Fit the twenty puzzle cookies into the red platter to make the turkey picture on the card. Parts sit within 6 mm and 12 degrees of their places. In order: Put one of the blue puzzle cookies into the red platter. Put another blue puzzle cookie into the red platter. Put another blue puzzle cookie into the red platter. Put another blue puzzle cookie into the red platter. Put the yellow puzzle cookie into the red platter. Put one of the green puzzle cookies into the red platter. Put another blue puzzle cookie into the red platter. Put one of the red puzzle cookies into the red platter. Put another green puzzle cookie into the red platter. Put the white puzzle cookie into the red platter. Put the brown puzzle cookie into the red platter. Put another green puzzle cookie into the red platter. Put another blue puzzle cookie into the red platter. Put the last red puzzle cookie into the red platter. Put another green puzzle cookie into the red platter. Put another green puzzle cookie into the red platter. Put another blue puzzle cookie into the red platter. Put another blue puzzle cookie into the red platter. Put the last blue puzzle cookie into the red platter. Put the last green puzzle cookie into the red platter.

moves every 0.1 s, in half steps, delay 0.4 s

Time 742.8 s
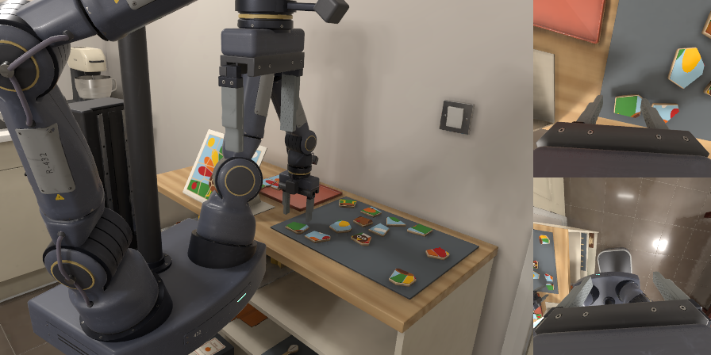C521 R500537380500600500445500416110e429511378 L525640536500600500579500438068e498511513

hold
hold
hold
hold
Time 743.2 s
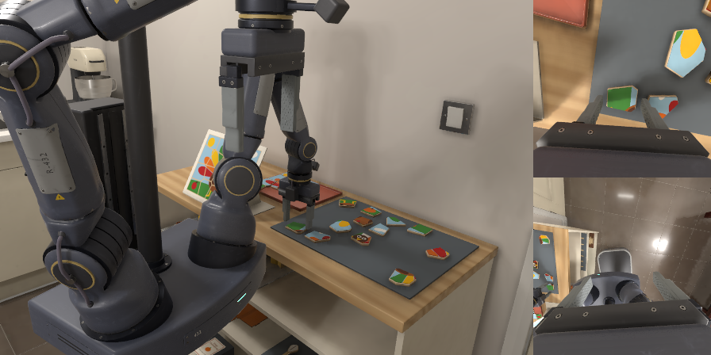C521 R500537380500600500445500416110e429511378 L525642531500600501578500437068e498511513

L497500503
hold
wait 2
L499510499
L499518499500500500485
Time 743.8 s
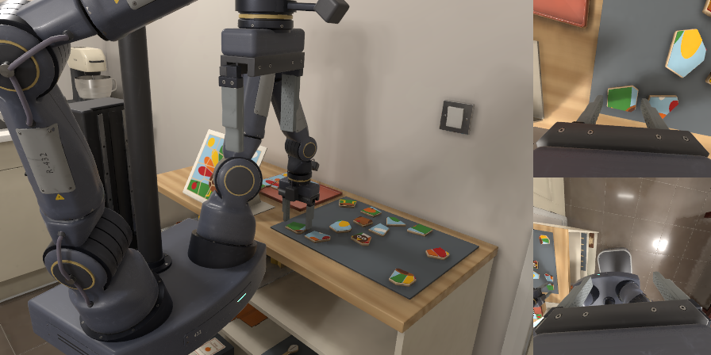C521 R500537380500600500445500416110e429511378 L524642532500600500578500437068e498511513

hold
hold
hold
hold
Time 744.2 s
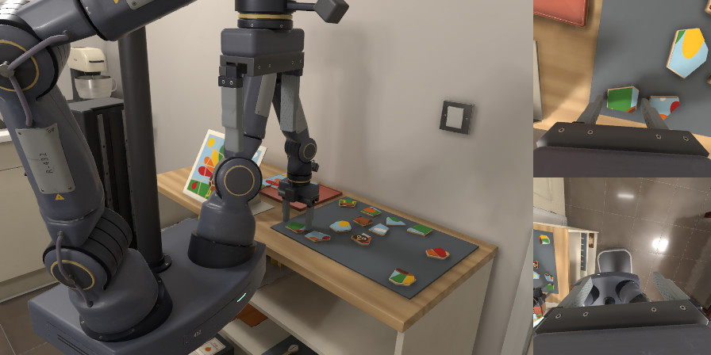C521 R500537380500600500445500416110e429511378 L524643531500600500578500437068e500512514

hold
hold
L499500501500500500495
hold
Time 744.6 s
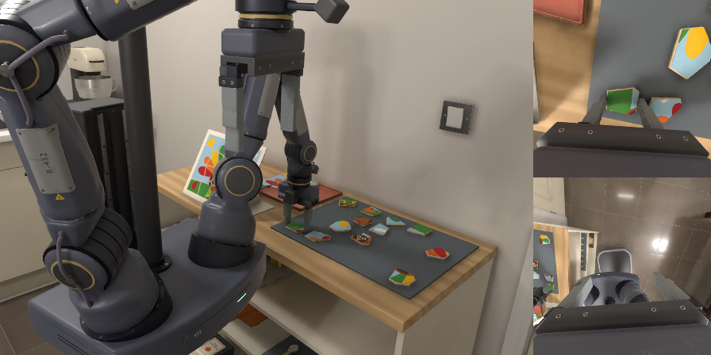C521 R500537380500600500445500416110e429511378 L524644531500600500578500437057e503512514

hold
L499500499
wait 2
L497488500
L499476501
L499472513499494499500
L498476525500486500500
L498476548500474500500
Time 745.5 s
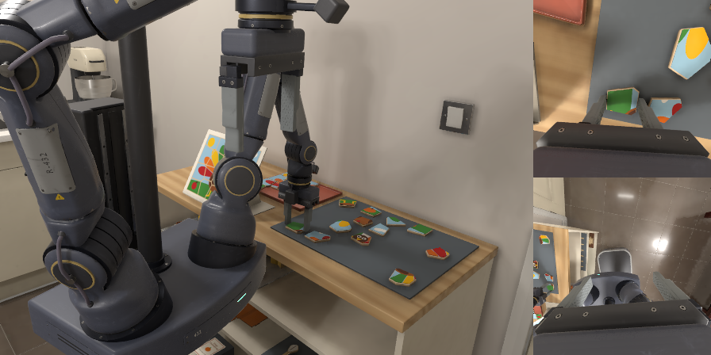C521 R500537380500600500445500416110e429511378 L524644531500600500578500437056e501512514

L501474568500464500500
L504478590500452500500
L507486605500444500500
L509494612500440500500
